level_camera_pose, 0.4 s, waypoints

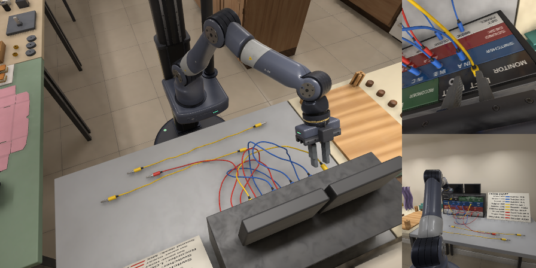R 310 660 355, 18 81 -56, 95 -1 30, 27. Base. Camera 886, -5 82 58, 100 6 0
R577665339518581444595499530027 B500500500

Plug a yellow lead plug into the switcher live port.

R539665349497581441600499495027
